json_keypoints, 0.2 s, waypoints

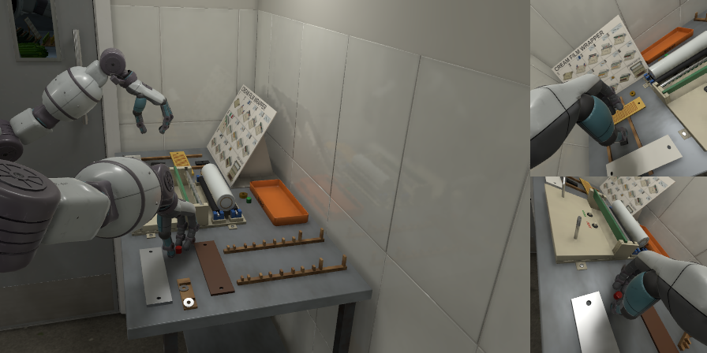R 638 -68 820, 0 0 -100, 70 72 0, 26, tips 21 35 153, 34 81 155, 9 81 154. L 623 473 971, 0 0 -100, -100 -1 0, 41, tips 21 -28 153, 33 -89 154, 9 -89 154. Base. Camera 523 -1140 1476, 28 88 -39, 96 -28 5
{"right": {"points": [638.7, -67.8, 940.3, 622.1, -84.4, 820.4, 654.3, -51.5, 820.3], "thumb": [21.1, 34.8, 153.2], "index": [33.5, 81.1, 154.7], "middle": [8.7, 81.4, 154.5]}, "left": {"points": [623.5, 472.9, 1091.0, 592.9, 472.8, 971.0, 653.6, 473.5, 970.9], "thumb": [20.9, -27.6, 153.0], "index": [33.2, -88.6, 154.1], "middle": [8.6, -88.7, 154.2]}, "base": [0.0, 0.0, 0.000]}

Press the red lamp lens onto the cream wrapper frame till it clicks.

{"right": {"points": [638.3, -68.5, 939.5, 621.9, -84.9, 819.6, 653.7, -52.5, 819.5], "thumb": [21.2, 35.8, 153.2], "index": [33.6, 80.3, 154.8], "middle": [8.7, 80.5, 154.5]}, "left": {"points": [623.5, 473.0, 1090.6, 592.9, 472.8, 970.7, 653.5, 473.6, 970.5], "thumb": [21.0, -27.4, 153.0], "index": [33.2, -88.0, 154.1]}, "base": [0.0, 0.1, 0.000]}
